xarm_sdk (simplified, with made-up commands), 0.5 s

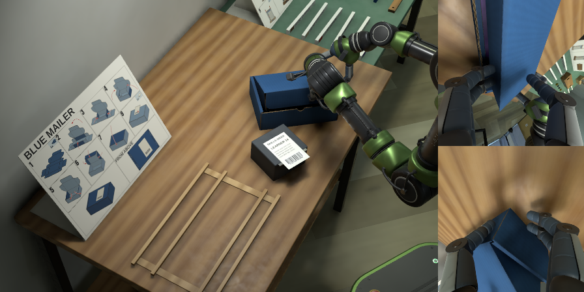R 648 58 42, 12 36 -93, -80 -51 -30, 53, tips 0 -35 146, 12 34 146, -12 35 147. L 577 182 137, 37 -26 -89, 85 -30 44, 52, tips 0 35 146, 12 -34 147, -12 -34 146. Base. Camera -458 1082 1444, 56 -32 -76, -50 -87 0
right.set_servo_cartesian([648.1, 58.4, 42.3, -162.0, 13.3, -53.3])
right.set_gripper_position(356)
right.move_thumb(0.0, -35.4, 145.8)
right.move_index(11.5, 34.2, 146.2)
right.move_middle(-11.5, 34.8, 146.9)
left.set_servo_cartesian([576.5, 181.6, 136.8, 153.9, 6.3, 67.5])
left.set_gripper_position(348)
left.move_thumb(0.0, 35.2, 145.7)
left.move_index(11.5, -33.5, 146.9)
left.move_middle(-11.5, -33.5, 146.0)
base.move(0.0, 0.0, 0.0)

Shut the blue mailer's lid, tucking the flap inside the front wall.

right.set_servo_cartesian([645.9, 59.6, 41.3, -162.1, 13.3, -52.9])
right.set_gripper_position(330)
right.move_thumb(0.0, -31.3, 145.2)
right.move_index(11.5, 34.6, 146.2)
right.move_middle(-11.5, 34.8, 146.1)
left.set_servo_cartesian([569.0, 184.9, 117.5, 161.7, 11.5, 66.9])
left.set_gripper_position(333)
left.move_thumb(0.0, 35.6, 144.9)
left.move_index(11.5, -28.8, 147.0)
left.move_middle(-11.5, -33.8, 147.0)
base.move(-0.1, 0.0, 0.0)
